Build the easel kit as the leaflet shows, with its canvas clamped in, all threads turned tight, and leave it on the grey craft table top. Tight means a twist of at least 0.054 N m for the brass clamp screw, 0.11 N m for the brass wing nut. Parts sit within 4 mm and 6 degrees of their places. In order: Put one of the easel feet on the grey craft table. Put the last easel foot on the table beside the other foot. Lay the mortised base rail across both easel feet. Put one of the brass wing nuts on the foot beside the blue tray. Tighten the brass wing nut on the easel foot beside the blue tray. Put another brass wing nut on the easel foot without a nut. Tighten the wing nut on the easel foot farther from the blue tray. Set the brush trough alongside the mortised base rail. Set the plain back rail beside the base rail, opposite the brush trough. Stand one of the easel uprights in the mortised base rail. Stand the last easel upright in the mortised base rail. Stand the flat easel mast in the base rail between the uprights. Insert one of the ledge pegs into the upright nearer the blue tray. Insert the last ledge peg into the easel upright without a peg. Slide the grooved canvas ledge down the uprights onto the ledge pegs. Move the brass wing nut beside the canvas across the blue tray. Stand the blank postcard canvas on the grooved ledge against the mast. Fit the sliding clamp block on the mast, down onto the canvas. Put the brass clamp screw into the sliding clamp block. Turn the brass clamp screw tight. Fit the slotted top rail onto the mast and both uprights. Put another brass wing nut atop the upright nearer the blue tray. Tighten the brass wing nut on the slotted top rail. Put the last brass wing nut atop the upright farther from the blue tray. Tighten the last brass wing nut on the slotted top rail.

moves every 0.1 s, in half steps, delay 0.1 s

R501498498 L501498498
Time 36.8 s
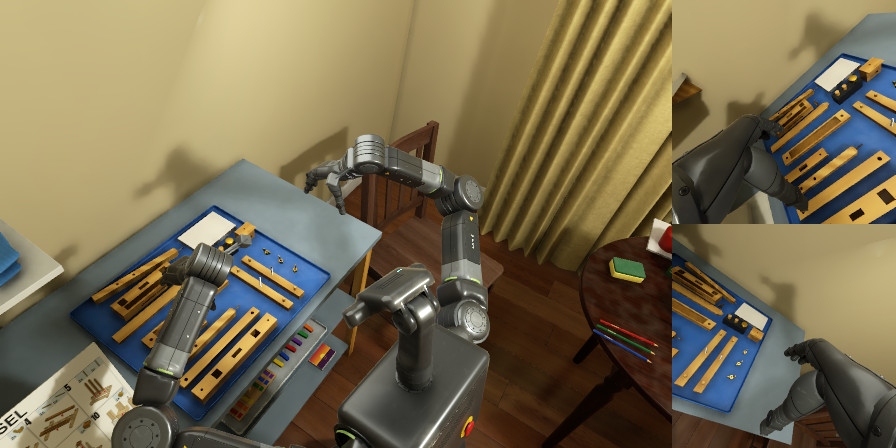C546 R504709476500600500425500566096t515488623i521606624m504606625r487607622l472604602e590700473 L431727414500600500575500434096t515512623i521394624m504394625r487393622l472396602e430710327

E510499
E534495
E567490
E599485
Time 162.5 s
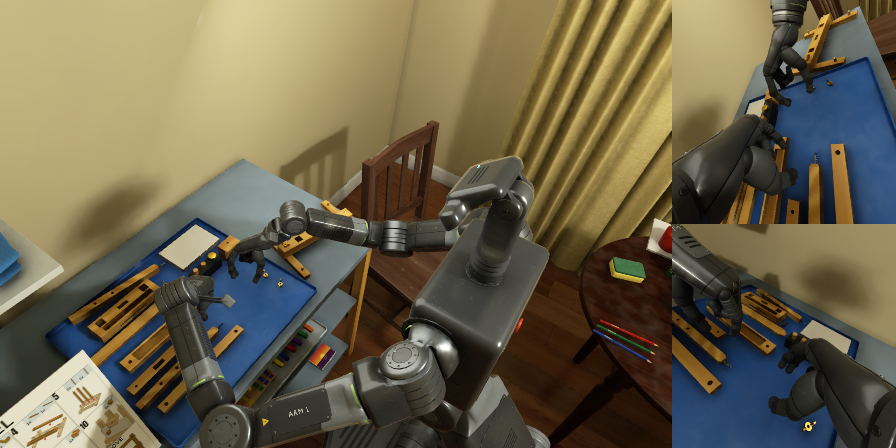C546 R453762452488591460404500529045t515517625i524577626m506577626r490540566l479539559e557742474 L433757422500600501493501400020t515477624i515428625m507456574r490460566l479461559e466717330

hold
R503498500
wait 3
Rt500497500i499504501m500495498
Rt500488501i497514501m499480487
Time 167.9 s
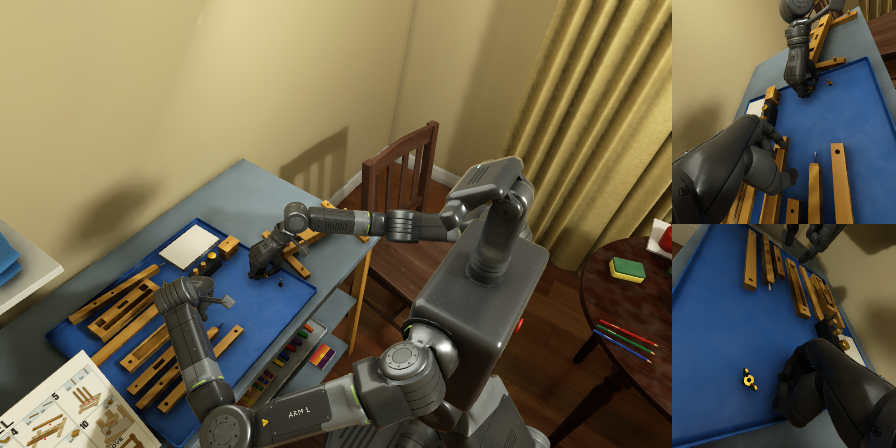C546 R464783469500600500410501456002t518534605i519557607m506544572r490540564l479539558e562739483 L433757421500600501493501400020t515477624i515428625m507456574r490460566l479461559e466717330

Rm500500497r500500497
Rm500500497r500500497l501501498
Rt500504499i501495498m500500497r500500497l500500498
R503492500m500500497l500500498
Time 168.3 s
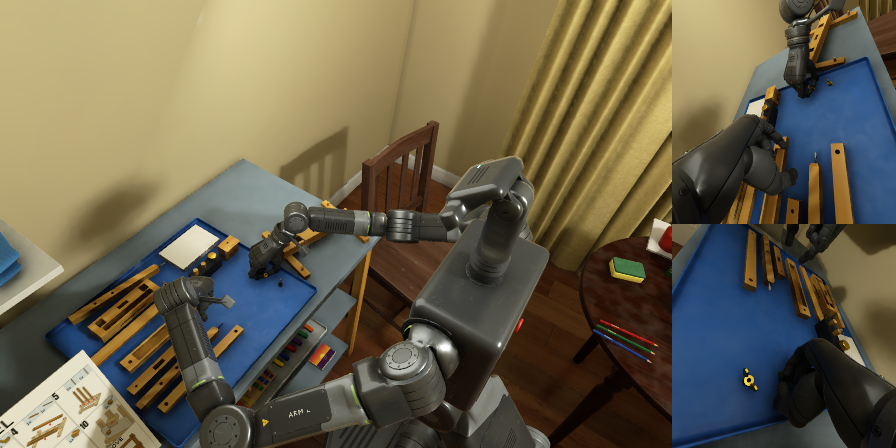C546 R464783469500600500410501456001t518534606i518557608m506544568r490540561l479540555e562739483 L433757421500600501493501400020t515477624i515428625m507456574r490460566l479461559e466717330

R503486500m500500497r500501497l500500498
R510472500500504500500
R522456499500512500500m500501497l500501499
R547450496500526500500
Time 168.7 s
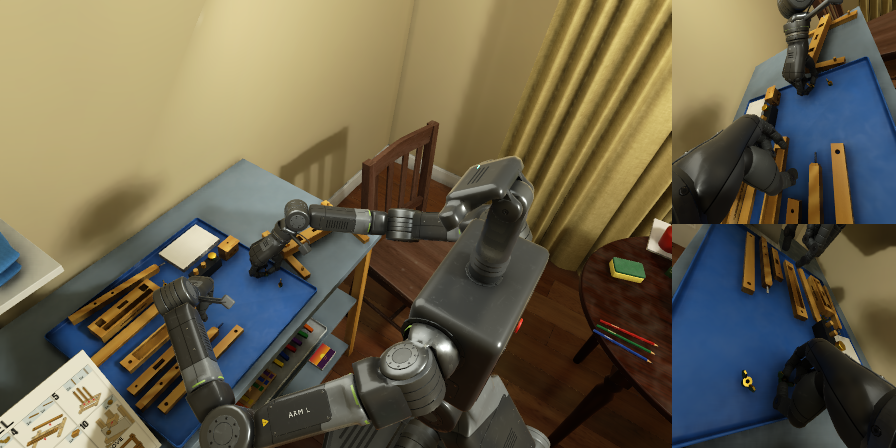C546 R465781469500600500410501457001t518534606i519557608m506544565r490541558l479540553e562738484 L433757421500600501493501400020t515477624i515428625m507456574r490460566l479461559e466717330

R576458493500544500500r499501499l500501499
R601470490500558500500
R613476490500568500500
R615480489500570500500r500501499l500501499
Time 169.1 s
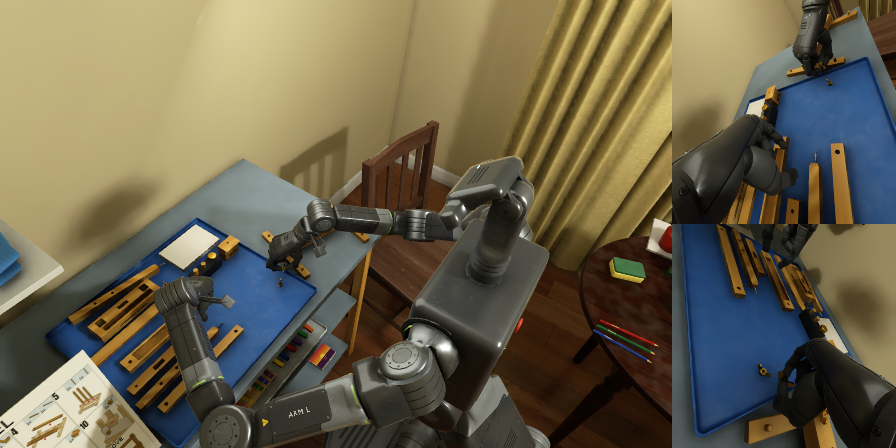C546 R481772467500600501401500488002t518534606i519557608m506545563r490541557l478541552e575743489 L433757421500600501493501400020t515477624i515428625m507456574r490460566l479461559e466717330

R613482490500568500500
R595486492499558498500
R569490493499542498500
R541494495499526498500
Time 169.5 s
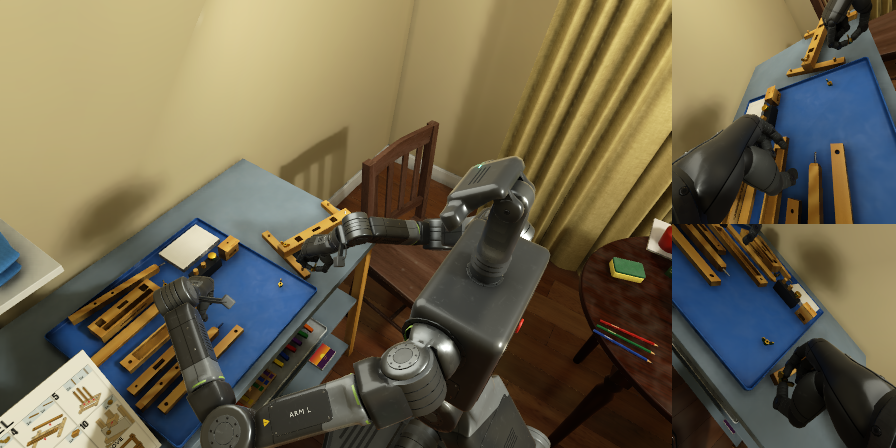C546 R499769465499600500404499528002t518534606i519557608m506545563r490542556l478542551e591750487 L433757421500600501493501400020t515477624i515428625m507456574r490460566l479461559e466717330

R519496499
hold
hold
hold
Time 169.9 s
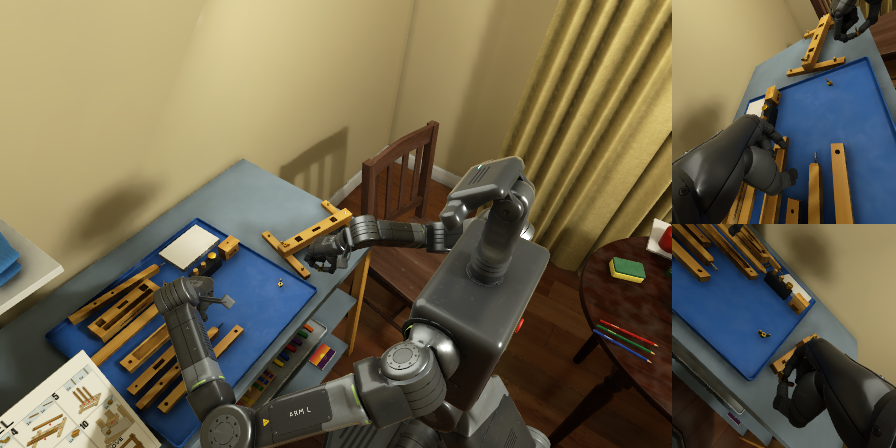C546 R505769465500600500408500539002t518534606i519557608m506545563r490542556l478542551e593752486 L433757421500600501493501400020t515477624i515428625m507456574r490460566l479461559e466717331

hold
hold
R502500499
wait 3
B500499499
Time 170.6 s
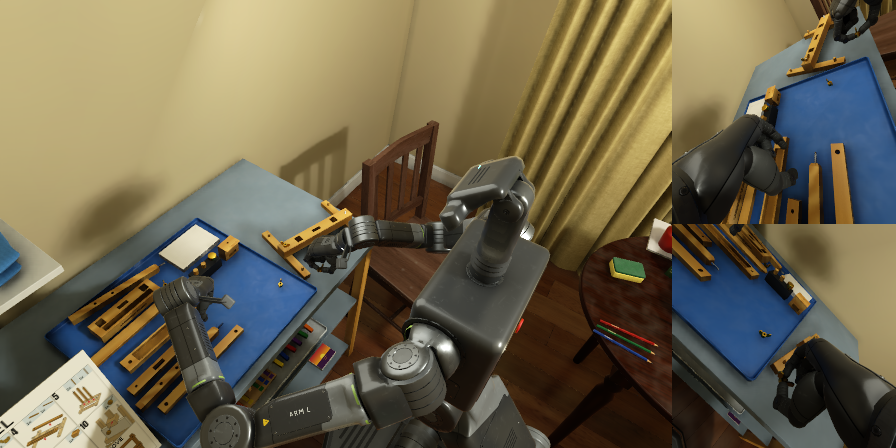C546 R504769465500600500408500538002t518534606i519557608m506545563r490542556l478542551e593752486 L433757422500600501493501400020t515477624i515428625m507456574r490460566l479461559e466717331

B500492489
B500479472
B499466455
B499460447
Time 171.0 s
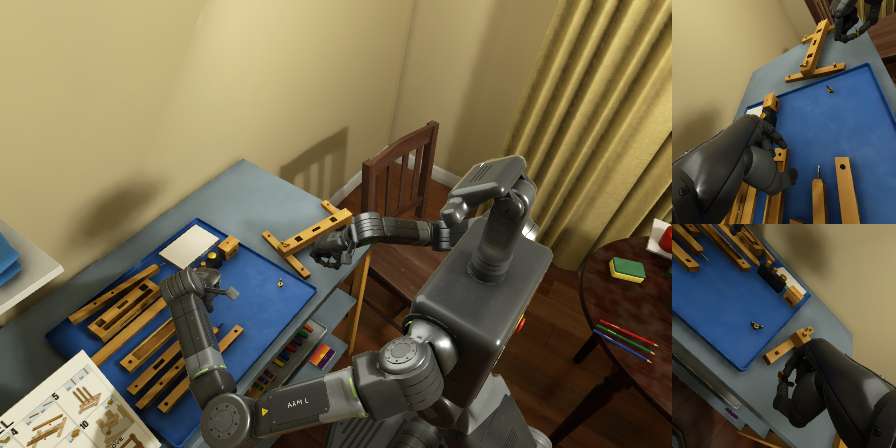C546 R511769472501600501410500543002t518534606i519557608m506545563r490542556l478542551e599752488 L437757432500600501488501401020t515477624i515428625m507456574r490460566l479461559e466717337

B499463451
B500473465
B500488484
hold
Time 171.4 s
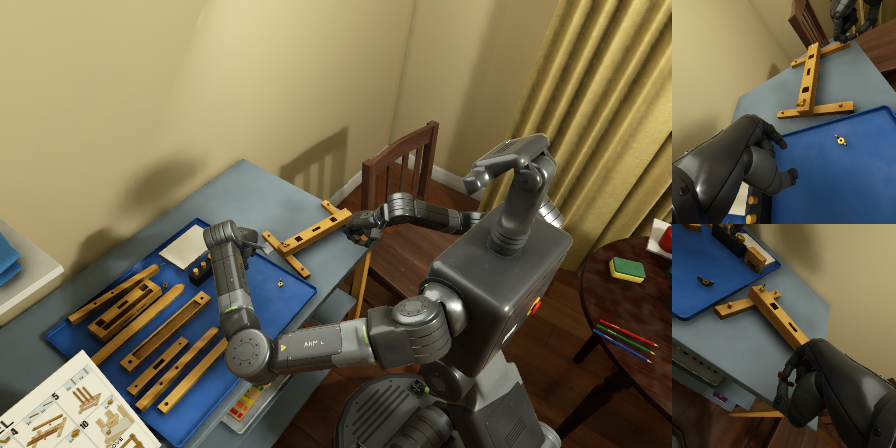C546 R533769493500600499416500554002t518534606i519557608m506545563r490542556l478542551e622752497 L455756464499600500476500403020t515477624i515428625m507456574r490460566l479461559e470717365

hold
hold
hold
hold
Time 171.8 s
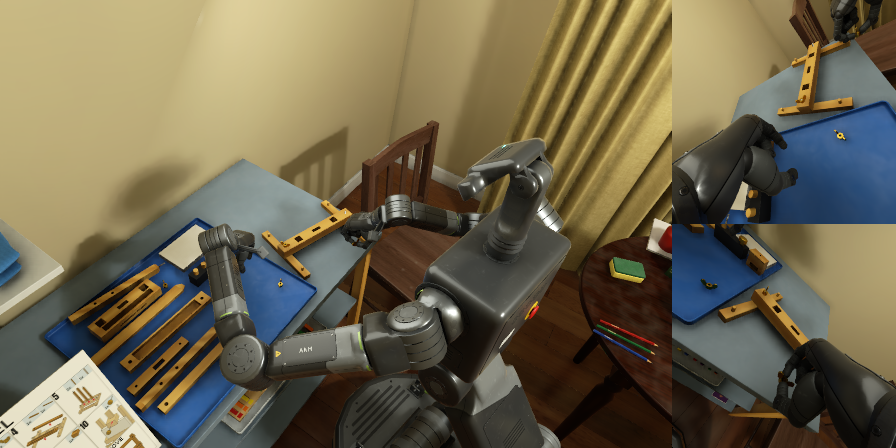C546 R531769491501600500416500554002t518534606i519557608m506545563r490542556l478542551e622752496 L453757460500600501476501403020t515477624i515428625m507456574r490460566l479461559e470717366

hold
hold
hold
hold
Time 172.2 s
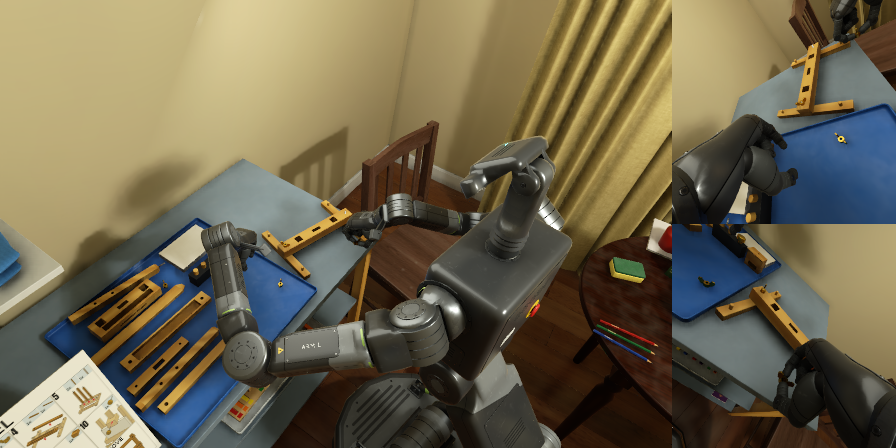C546 R532769492500600500416500554002t518534606i519557608m506545563r490542556l478542551e623752497 L454757462500600501476501403020t515477624i515428625m507456574r490460566l479461559e470717366

hold
hold
Lt500504501i500495501m499500504
Lt500514502i502487502m499496521
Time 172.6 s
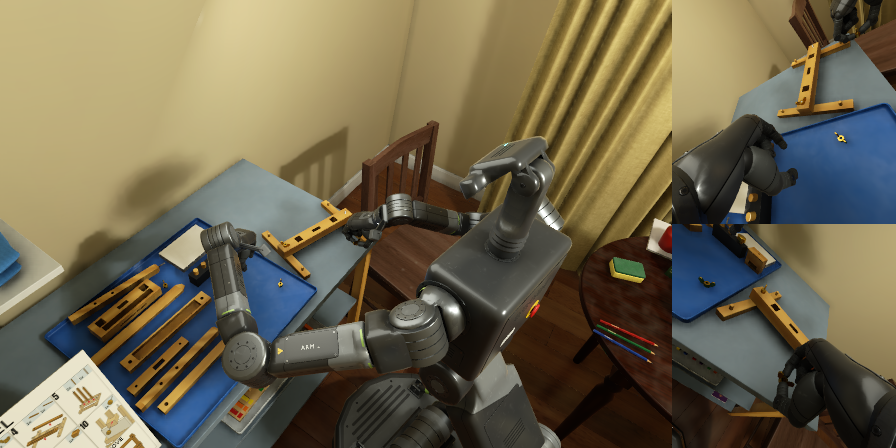C546 R532769492500600500416500554002t518534606i519557608m506545563r490542556l478542551e622752496 L454757462500600501476501403020t515477624i515428625m507456574r490460566l479461559e470717366

Lt500526501i505475501m498475543
Lt500526499i505473498m499451545
Lt500521497i506483498m501444527
Li504491497m502467507
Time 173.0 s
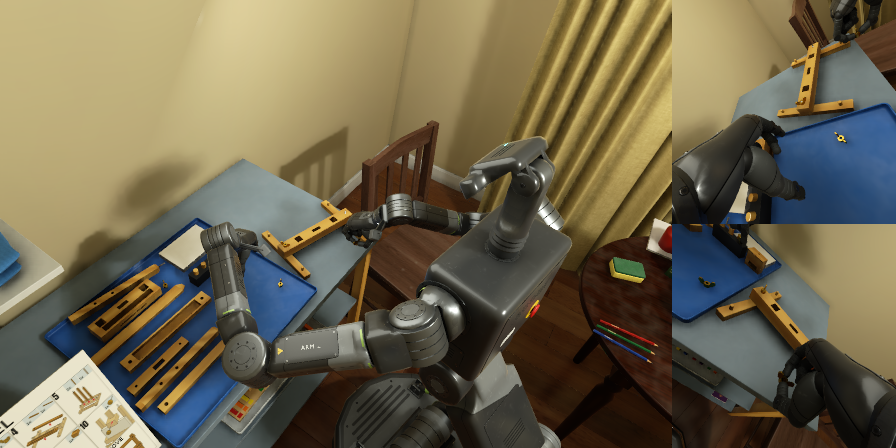C546 R532769492500600500416500554002t518534606i519557608m506545563r490542556l478542551e622752496 L453757461500600501476501403079t515504625i520400626m504422624r490460566l479461559e470717366

Lm502482499
hold
Lm500495500
R501498501500502500500 L504498501500498500500t500498501i501500500m500504500
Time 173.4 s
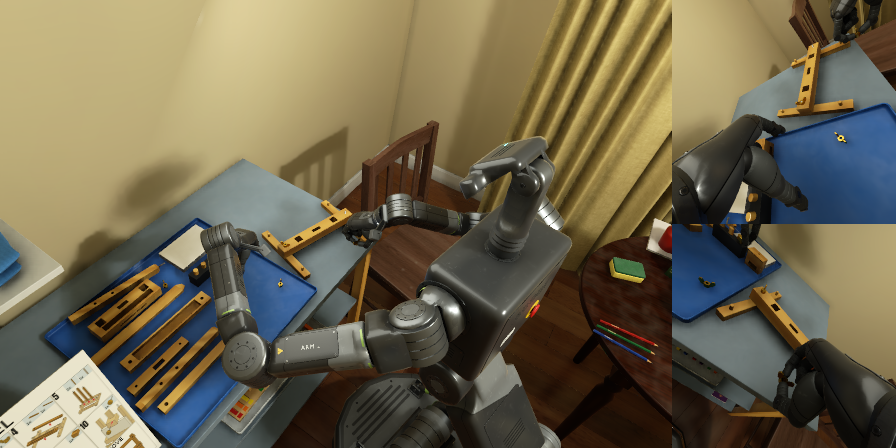C546 R532769492500600500416500554002t518534606i519557608m506545563r490542556l478542551e622752496 L454757462500600501476501403096t515512623i523398626m507394625r490460566l479461559e470717366

R500496511500508500500 L514498511500492497500t500492501i501506500m500511500
R496494527500518500500 L529500528500484492500t500489501i500509499m500512500
R492490551500536500500 L550502552501468484500t500487501i500508499m500512500
R488488572500550500500 L569504573503454477500i500508499m500512500
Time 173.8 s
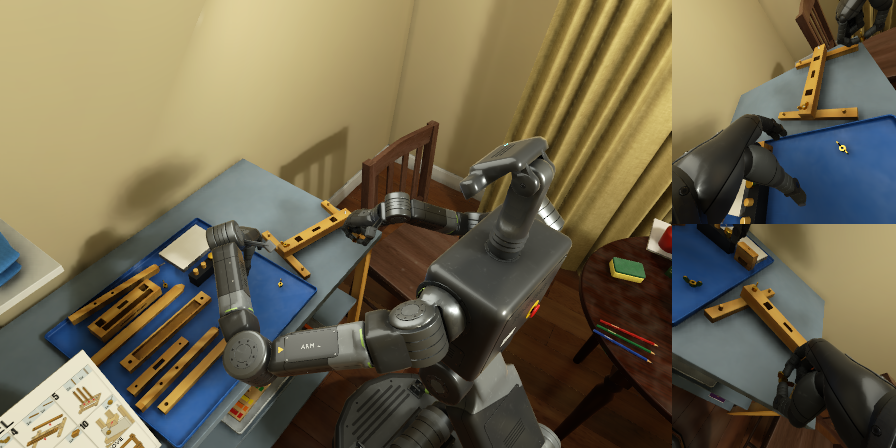C546 R531768494500600500419501559002t518534606i519557608m506545563r490542556l478542551e621752496 L456757464502600501481501402086t515506624i524405626m506404625r490460566l479461559e470718367

R484486588501560501500 L583506587505444474500i500511500m500512500
R484486596501564501500 L590508591505438472500t500497498i500512500m500511500
R486488595501564501500 L592512589507436470500t500492499i500505500m500505500
R486490589500560500500 L590514585508438472500t500490500i500504500m500503500
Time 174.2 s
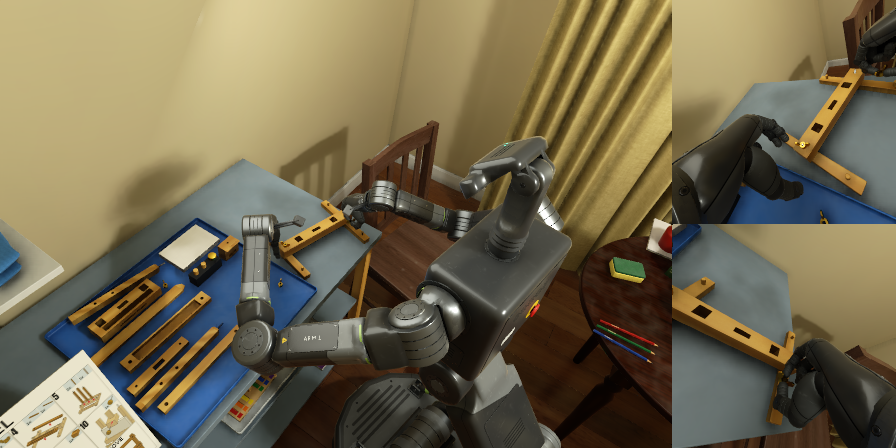C546 R528766511500600500448500585002t518534606i519557608m506545563r490542556l478542551e613751496 L472759480518598507518504402063t515496625i524418625m506419625r490460566l479461559e473723376

R488496572500550500500 L589520581510444473500t500499500
R492504554501538501500 L586522575507450476500t500496500i500506500m500505500r500500498l500500499
R498512531503522500500 L567518557505462483500i500501500m500501500r500500499l501500500
R499510513 L544510538504474490500t500495500e527520535
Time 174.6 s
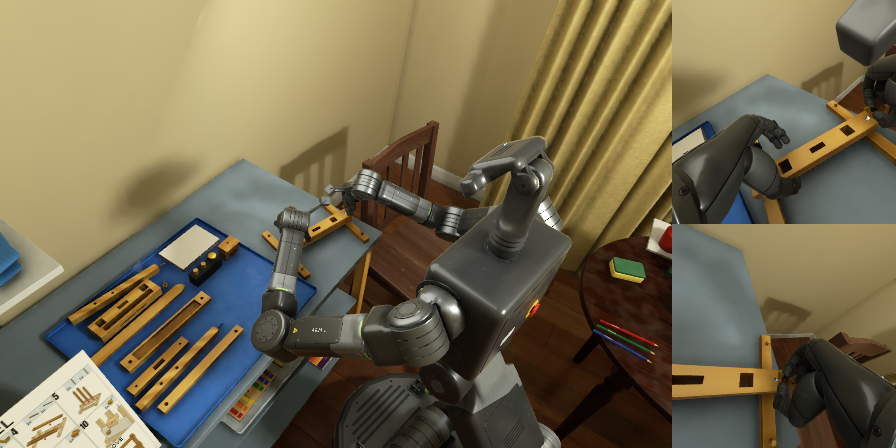C546 R525766526500600499481501598002t518534606i519557608m506545563r490542556l478542551e603748496 L490763498531593521554501416052t515489625i524423625m506422625r490460566l479461559e481733389

R501506501 L520504517i500500499m500500499
R500502497500500500500 L507500504501496499500i500499500m500499500r500500501l500500501
Ri501494497r500501500
hold
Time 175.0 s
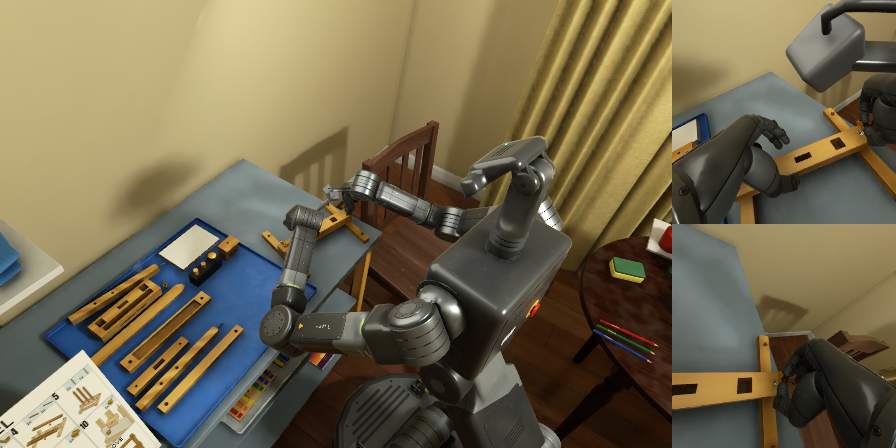C546 R525768528500600500485500599002t518534606i519557608m506545563r490542556l478542551e603748495 L496764503533591527564500423047t515485625i524423625m506423625r490460566l479461560e485735394

hold
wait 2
L500498497
hold
L500498497
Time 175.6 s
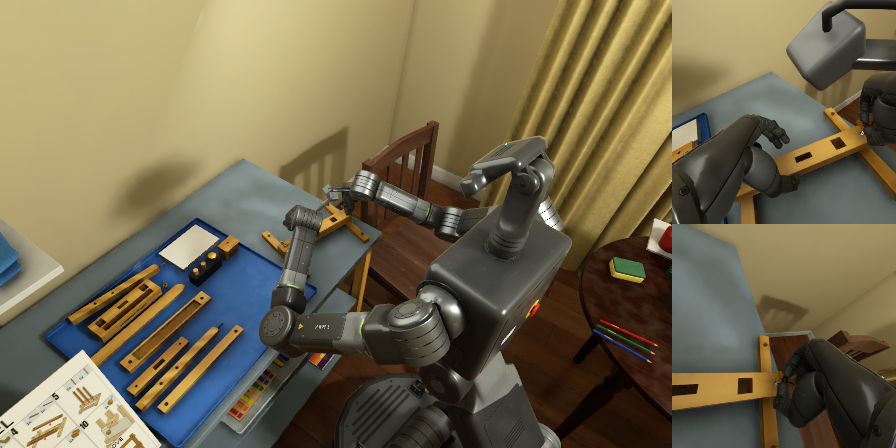C546 R525768528500600500485500599002t518534606i519556608m506545563r490543556l478542551e602748495 L495764503533591527564500423048t515484625i524422625m506422625r490460566l479461560e485736393

hold
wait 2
L501518499
L501538499
L503546500
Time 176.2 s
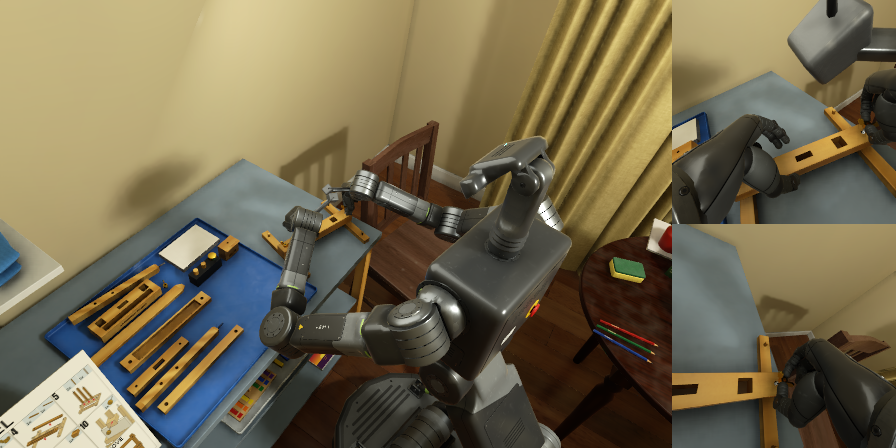C546 R525768528500600500485500599002t518534606i519556608m506545563r490543556l478542551e602748495 L495767503533591527564500423048t515484625i524422625m506422625r490460566l479461560e485736393

L500534500
L500518500
L501506499
hold
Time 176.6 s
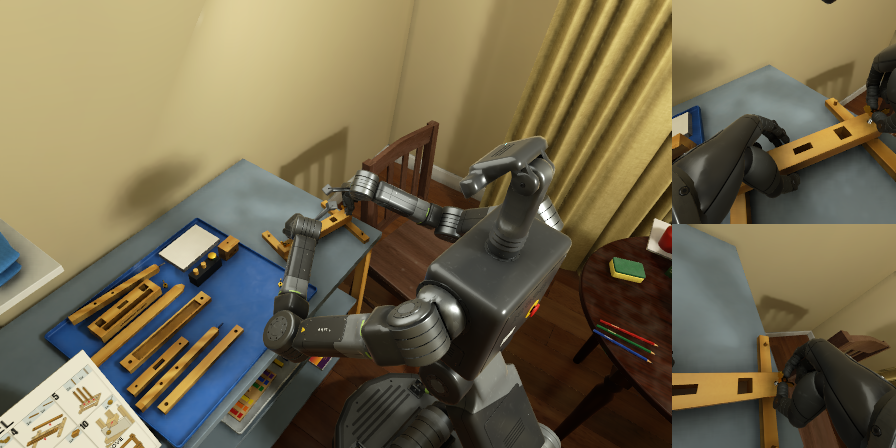C546 R525768528500600500485500599002t518534606i519556608m506545563r490543556l478542551e602748495 L495773503533591527564500423048t515484625i524422625m506422625r490460566l479461560e487739392

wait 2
Lt500497500i500503500m500503500
Lt500495500i500505500m500505500
Lt500495500i500505500
Lt500495500i500505500m500505500
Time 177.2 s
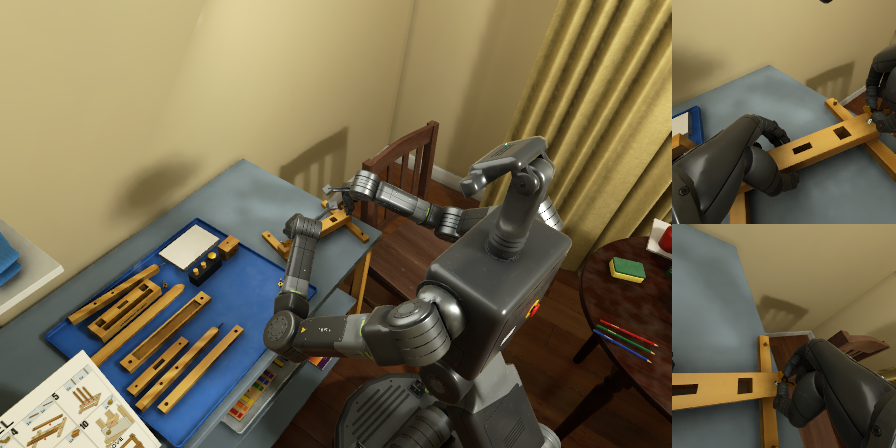C546 R525768528500600500485500599002t518534606i519556608m506545563r490543556l478542551e602748495 L495773503533591527564500423041t515481625i524425625m506426625r490460566l479461560e487739392

Lt500496500i500505500m500505500
Lt500496500i500505500m500505500
Lt500499500i500501500m500501500
Lt501487497i499505499m500505498r500500498l500500498
Lt502474492i499511497m499511496r500500497l500500497
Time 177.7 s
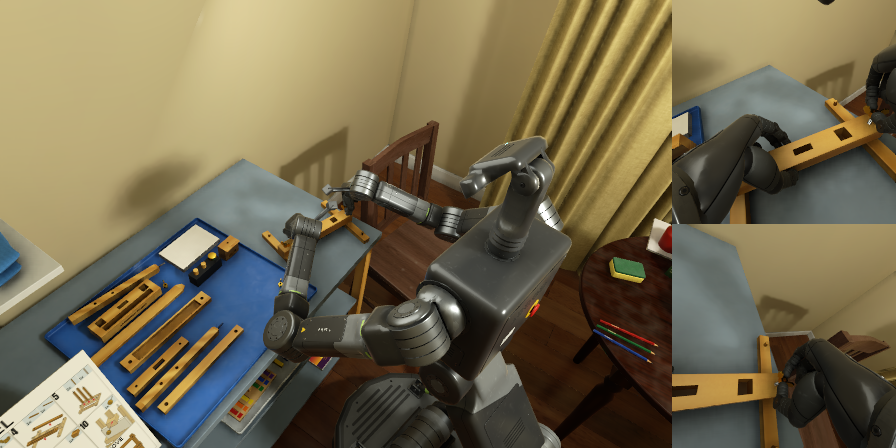C546 R525768528500600500485500599002t518534606i519556608m506545563r490543556l478542551e602748495 L495773503533591527564500423034t515478625i524430626m506430626r490460566l479461560e487739392

Lt503466488i498516495m499515494
L500500497t503468488i498516495m499515494r500500497l501500497
L500508497t503467488i498518495m500517494r500500497
L500516497r500500497l501499498
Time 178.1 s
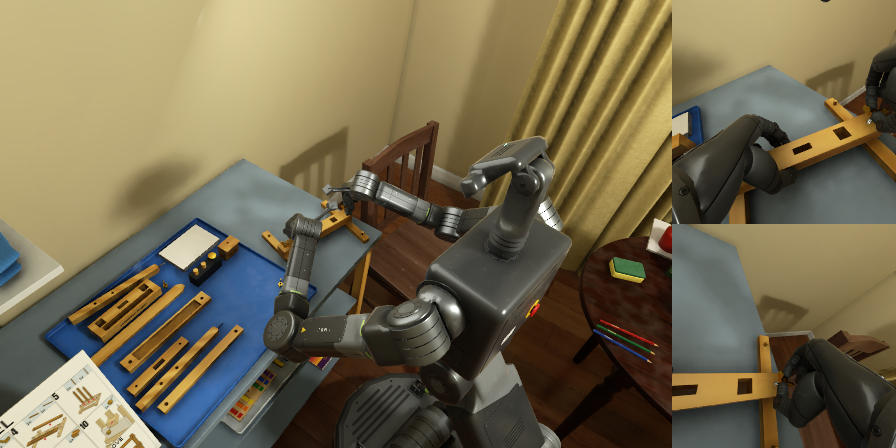C546 R525768528500600500485500599002t518534606i519556608m506545563r490543556l478542551e602748495 L495773503533591527564500423030t515475624i523430625m506430625r490460562l479461556e487739392

R501498499 L500516497r500500497l500500498
L501516499
Lr500500497l500500498
Rt500503499
hold
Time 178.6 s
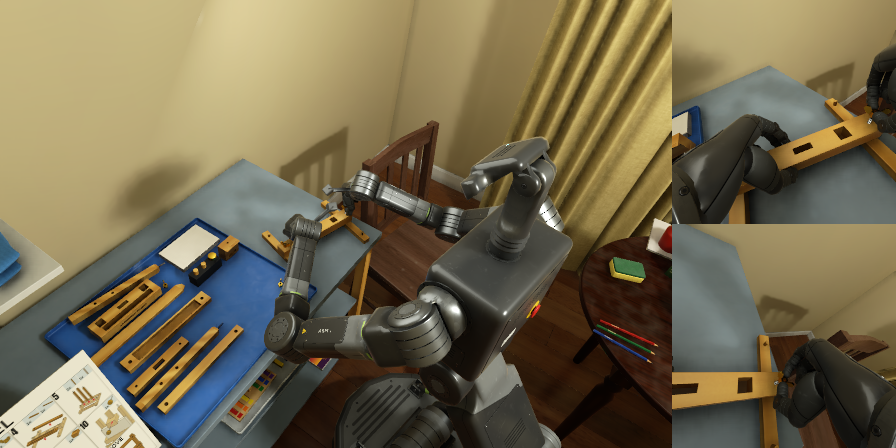C546 R525768528500600500485500599002t518534606i519556608m506545563r490543556l478542551e602748495 L495774503533590528564501423030t516475624i524431625m507431625r491460558l479461553e487739392

R500502500501500499500 Li498517495r499499499l500499499
R501510501504500499500e504498504
R501514501506500497500
R500514503 Lr500499499l500499499
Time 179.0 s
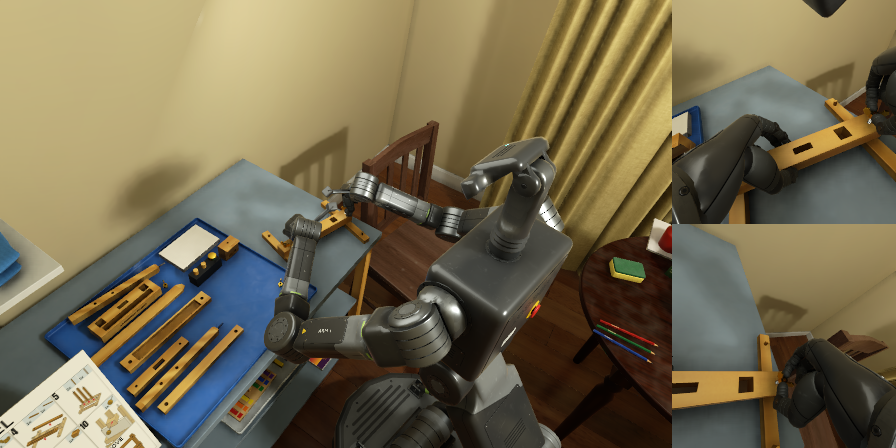C546 R525769528501600501485499599002t518534606i519556608m506545563r490543556l478542551e603748496 L495774503533590528564501423030t516476624i524431625m507431625r490459557l479460552e487739392

R499508501
R500504500
Lr500498499
hold
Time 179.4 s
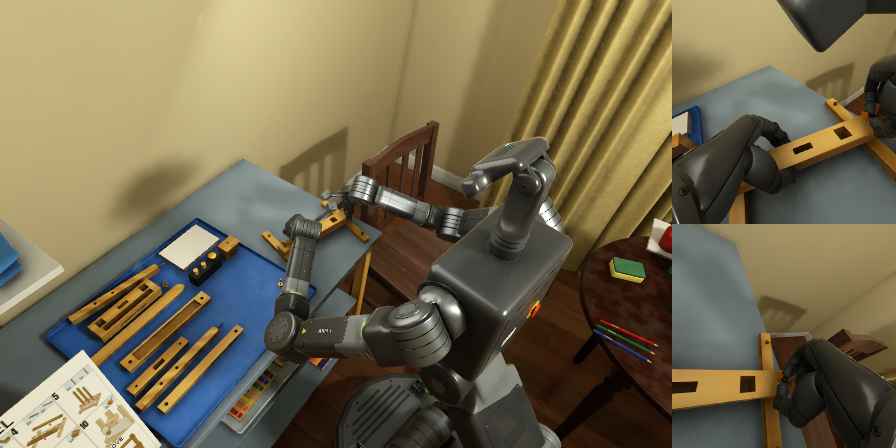C546 R525771528501600502485498599002t518534606i519556608m506545563r490543556l478542551e603748496 L495774503533590528564501423030t516476624i524431625m507431625r490459556l478459551e487739392

hold
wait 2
R499500501
hold
R499498501
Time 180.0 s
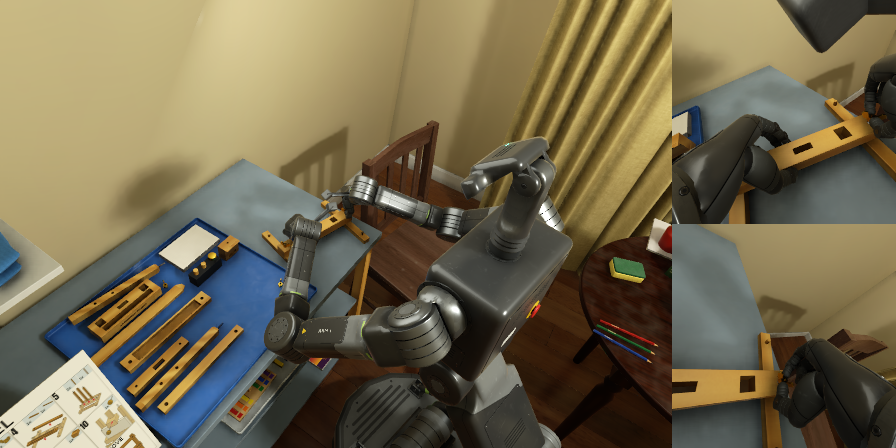C546 R525771528501600502485498599002t518534606i519556608m506545563r490543556l478542551e603748496 L495774503533590528564501423030t516476624i524431625m507431625r490457556l478459551e487739392

hold
hold
hold
R501504501499500499500
R501506501
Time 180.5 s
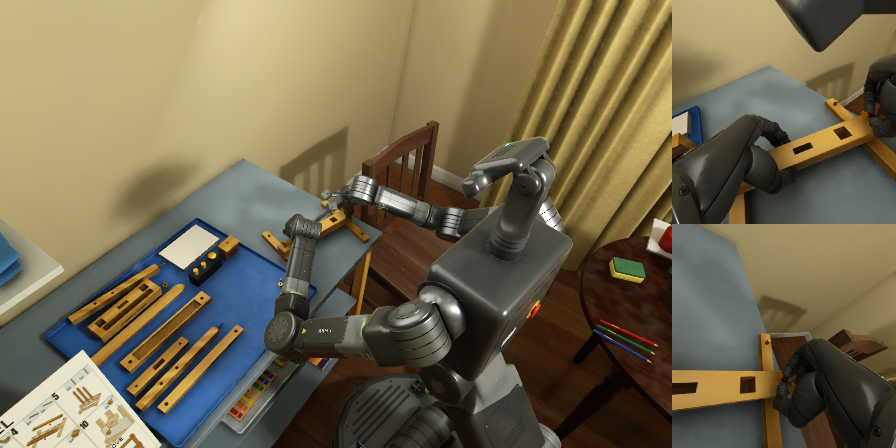C546 R525771528501600502485498599002t518534606i519556608m506545563r490543556l478542551e603748496 L495774503533590528564501423030t516476624i524431625m507431625r490457556l478459551e487739392

R501506501497502500500
hold
R500502500499500499500
hold
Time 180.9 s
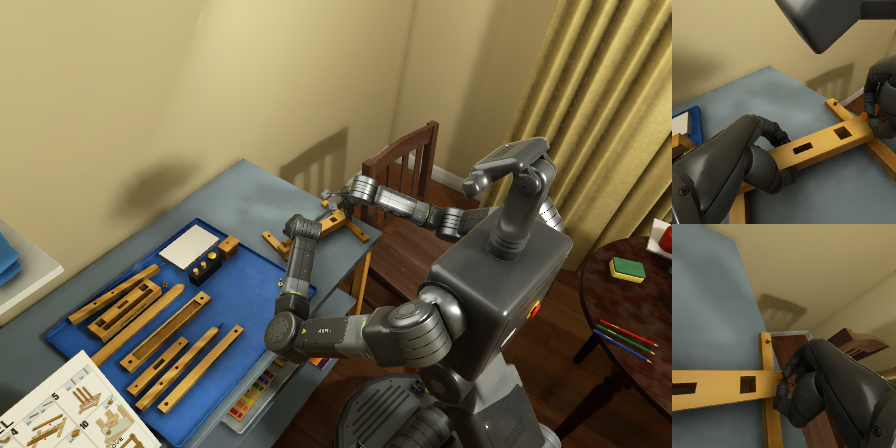C546 R525772528502600501486499599002t518534607i519556607m506545563r490543556l478542551e603748495 L495774503533590528564501423030t516475624i524431625m507431625r490457556l478459551e487739392

hold
Rt500502499i501497498
Rt500499500i500499500
Ri500501500
Rt500498500i500502500
Rt500497500i500503500
Rt500497500i499503500
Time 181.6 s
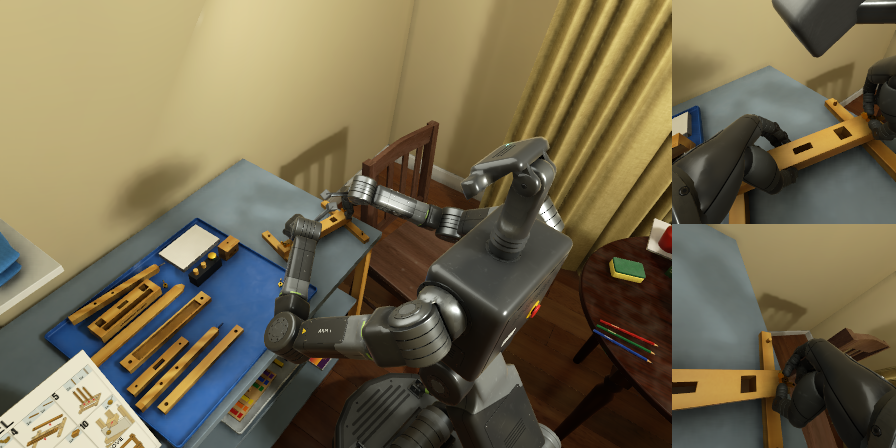C546 R525772528502600501485499599005t518532607i519558607m506545563r490543556l478542551e603748495 L495774503533590528564501423030t516476624i524431625m507431625r490457556l478459551e487739392

Rt500497500i499506500m500499504r500498503l500499503
Rt500499500m500499507r500497504
Rm500498507r500498506l501498506
Rm500500506l500499504
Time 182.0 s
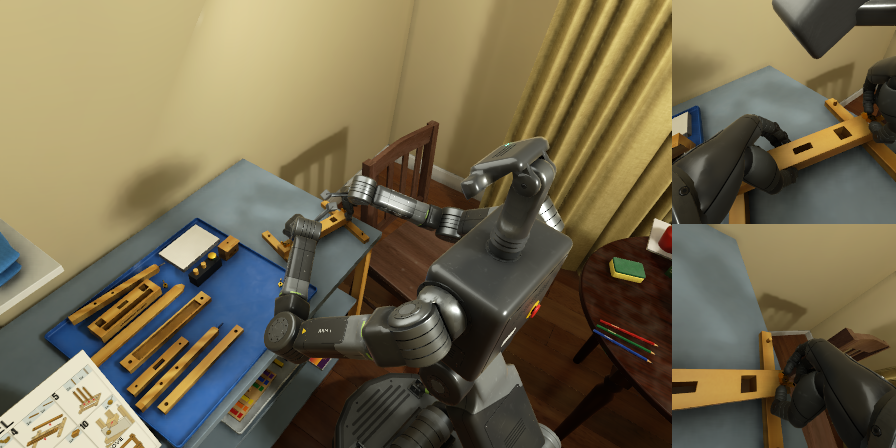C546 R525772528502600501485499599010t518529607i518564607m506543568r490540559l478541553e603748495 L495774503533590528564501423030t516476624i524431625m507431625r490457556l478459551e487739392

R501492501m500500504l500500503
R501482501m500501503r500500502l500500502
R501470501r500500502
R500464500r500500502
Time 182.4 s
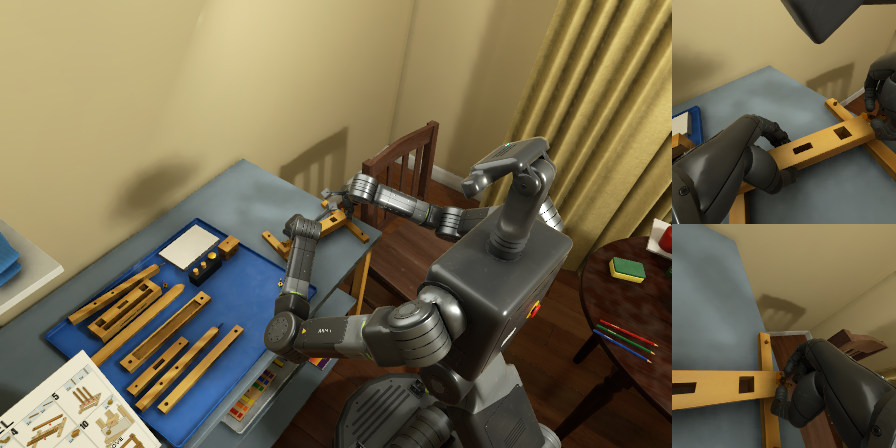C546 R525770528502600501485499599010t518529607i518564608m506543573r490540563l478540558e602748496 L495774503533590528564501423030t516476624i524431625m507431625r490457556l478459551e487739392

R500464500m500500501r500500502l501500501
R500468500
R500478500
R500490500
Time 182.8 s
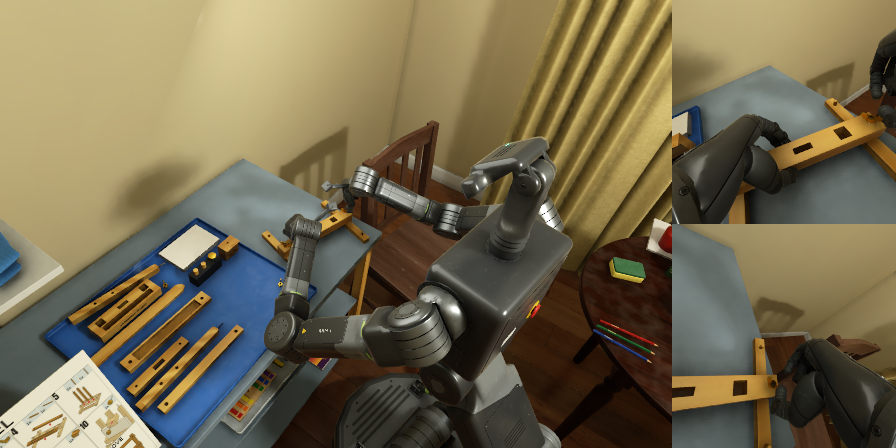C546 R525763528502600501485499599010t518529607i518564608m506543574r490540566l479540559e601746497 L495774503533590528564501423030t516476624i524431625m507431625r490457556l478459551e487739392

hold
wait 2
Rt500498504i499504506
Rt500487513i497517515
Rt501472517i497531516
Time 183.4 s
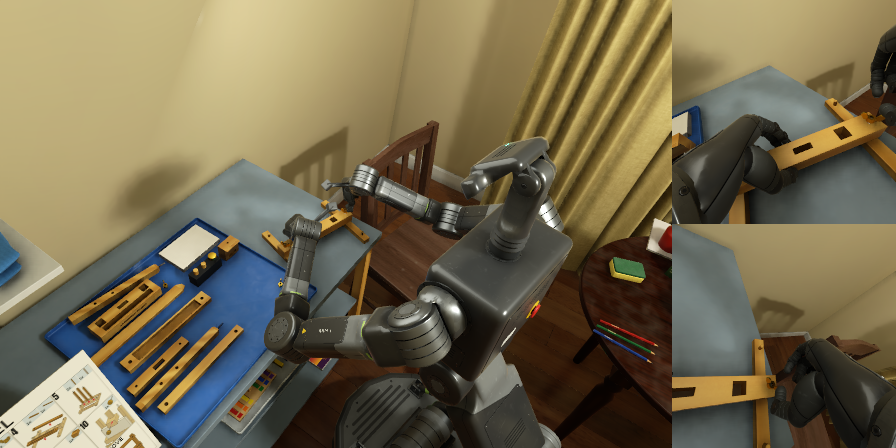C546 R525763528502600501485499599013t518527609i517567612m506543574r490540566l479540559e600746497 L495774503533590528564501423030t516476624i524431625m507431625r490457556l478459551e487739392

Rt499469512i499534508
Rt499474504
Rt497486499
Rt498493498
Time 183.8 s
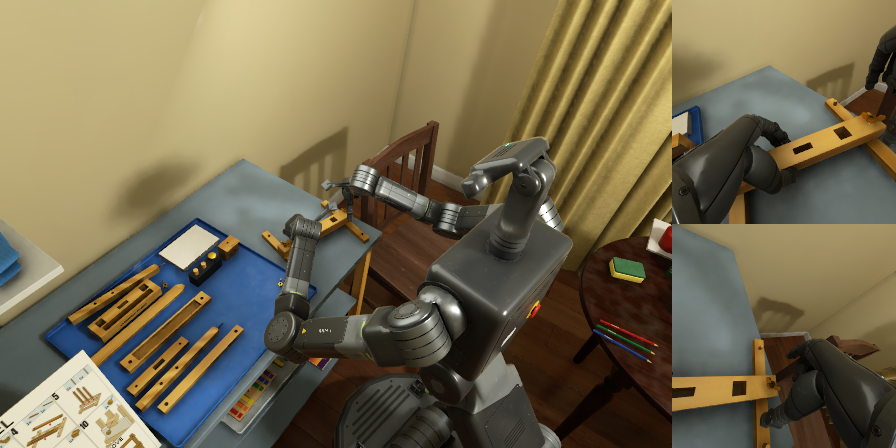C546 R525763528502600501485499599067t517492624i515604624m506543574r490540566l479540559e600746497 L495774503533590528564501423030t516476624i524431625m507431625r490457556l478459551e487739392

Ri500501500
hold
hold
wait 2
R501498501500490500500t500506502i500498501
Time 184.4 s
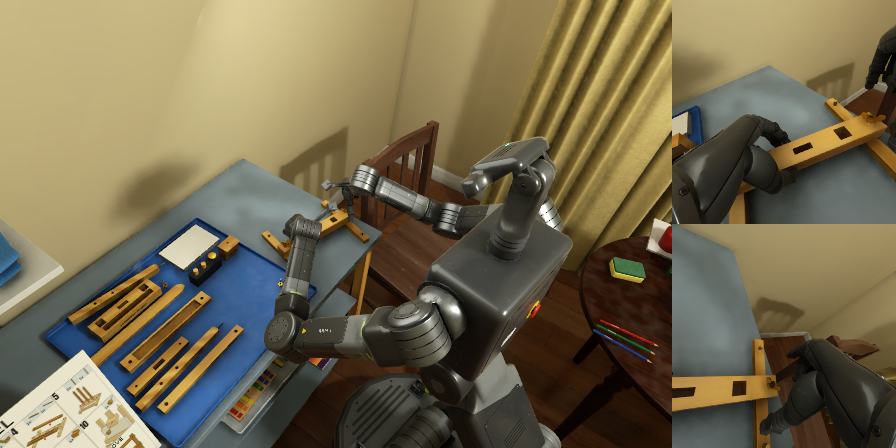C546 R525763528502600501485499599071t515488623i515605624m506543574r490540566l479540559e600746497 L495774503533590528564501423030t516476624i524431625m507431625r490457556l478459551e487739392

R503498500500478500500t500513502i500493502
R503498500500460500500t500517501i500488501
R504498499499444501500i500487500
R504498499499432501500t500510500i500490500e561492529
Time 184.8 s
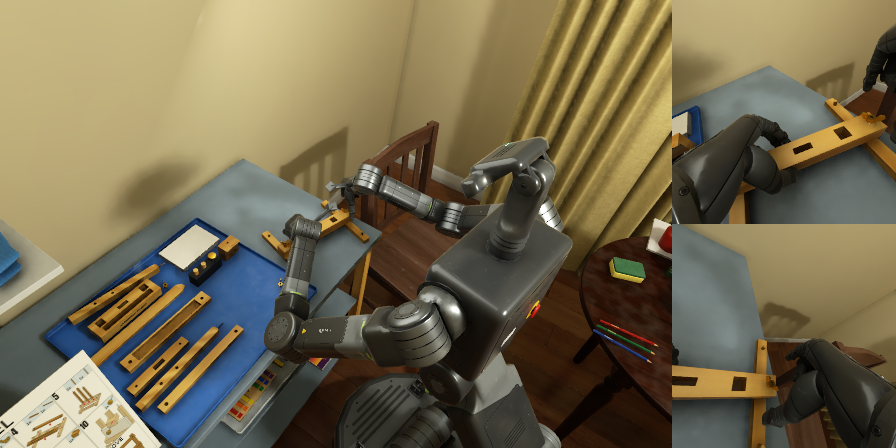C546 R525762528502600501471499596055t515500625i515597626m506543574r490540566l479540559e604746499 L495774503533590528564501423030t516476624i524431625m507431625r490457556l478459551e487739392

R507496498497428500500t500511500i500490500
R506496497497428500500t500515500i500488500
R504496499499426501500i500489500
R504498499499426501500t500507500i500489500
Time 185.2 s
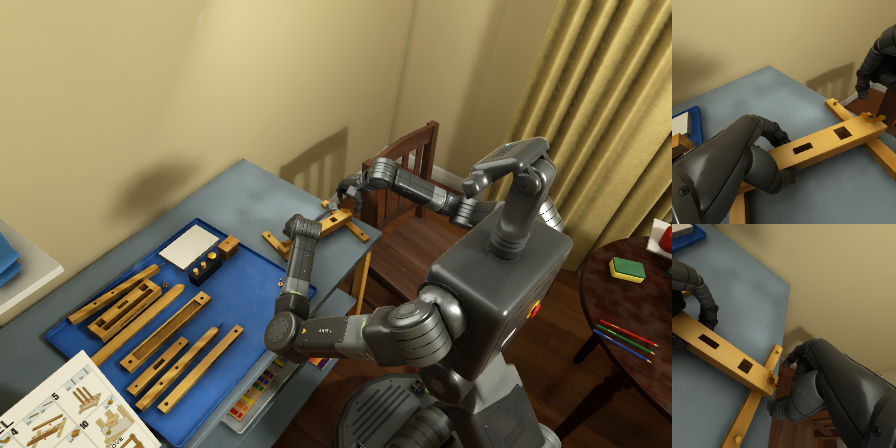C546 R526762527502600501430501571033t515515625i515582626m506543574r490540566l479540559e615744504 L495774503533590528564501423030t516476624i524431625m507431625r490457556l478459551e487739392

R506498500499426501500t500501500i500496500m500500499
R504496499499428501500t500498500i500498500m499500500
R504496499499426501500t500499500i500498500m499500500
R504496499497426500500t500505499i500493499m500500499r500500499
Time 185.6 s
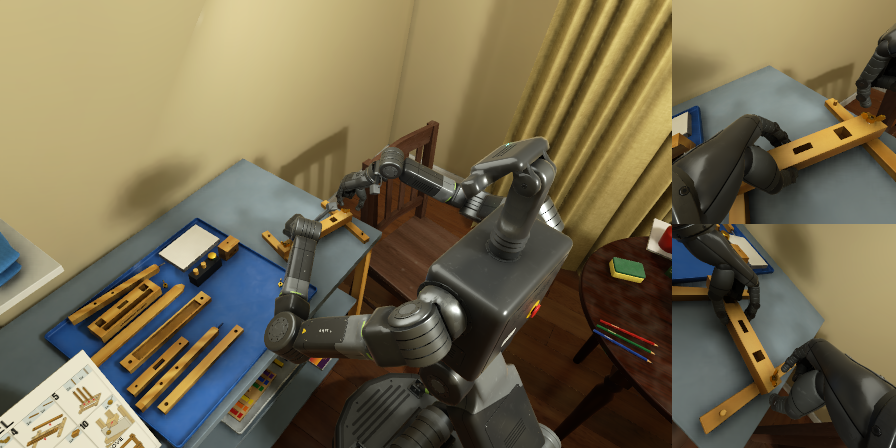C546 R527762527501600501404500527024t515520625i515574626m506543574r490540566l479540559e623739509 L495774503533590528564501423030t516476624i524431625m507431625r490457556l478459551e487739392

R504496499497426500500t500502500i500498500m501500500r500500501
R503496497499430501500t500503499i500497499r500500501
R503498497500436500500t500499500i500502500m500500501
R503498497500448500500l500499501
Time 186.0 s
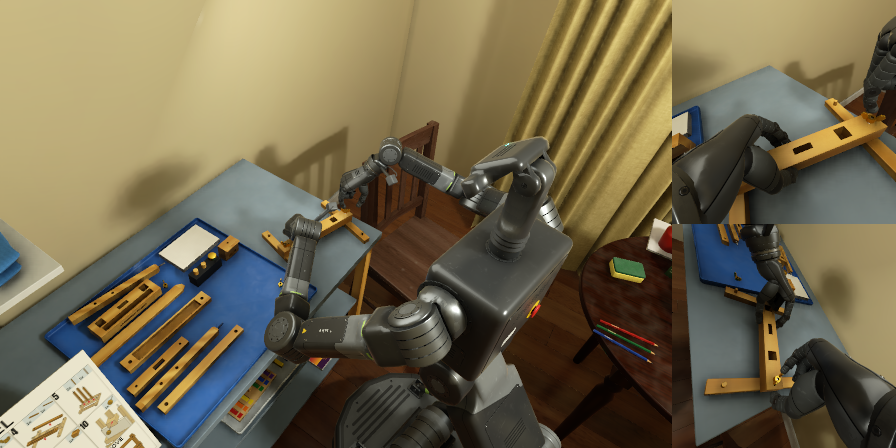C546 R528761527500600500403500478019t515523624i515570625m507543574r490540566l479540559e621734512 L495774503533590528564501423030t516476624i524431625m507431625r490457556l478459551e487739392

R501498499500464500500
hold
R500500500500494500500
hold
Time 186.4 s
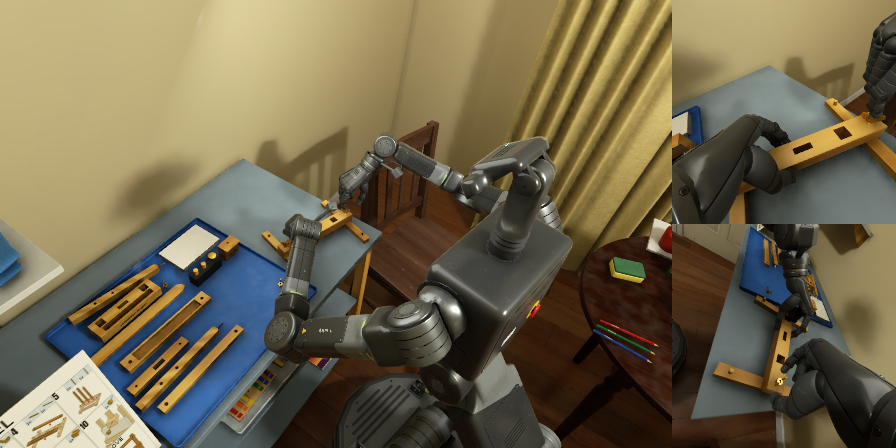C546 R528761526500600500412500452020t515522624i515571625m506543574r490540567l479539560e617732514 L495774503533590528564501423030t516476624i524431625m507431625r490457556l478459551e487739392

R500498500
hold
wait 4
R499518499
R496534499
